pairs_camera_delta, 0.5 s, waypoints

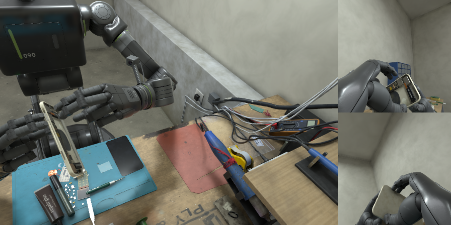R -237 23 408, 89 -43 16, 11 -16 -98, 56, tips 14 12 125, 23 81 125, 6 85 125, -10 43 56, -22 41 51. L -192 3 417, -87 45 -17, -10 18 98, 67, tips 15 -6 124, 24 -88 126, 6 -87 126, -10 -40 66, -21 -39 60. Camera 568, 11 -74 -66

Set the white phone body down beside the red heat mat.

R: position x=+0 y=+0 z=+0 grip=-14 thumb thumb_x=+5 thumb_y=+41 thumb_z=-12 index index_x=-2 index_y=-21 index_z=-4 middle middle_x=-1 middle_y=-21 middle_z=-5 ring ring_x=+0 ring_y=+0 ring_z=+0 little little_x=+0 little_y=+0 little_z=+0 | L: position x=-16 y=+7 z=-3 rotation rx=+0.0 ry=+0.0 rz=-0.1 grip=+1 thumb thumb_x=+1 thumb_y=+1 thumb_z=+0 index index_x=+0 index_y=+0 index_z=+0 middle middle_x=+0 middle_y=+0 middle_z=+0 ring ring_x=+0 ring_y=+0 ring_z=+0 little little_x=+0 little_y=+0 little_z=+0
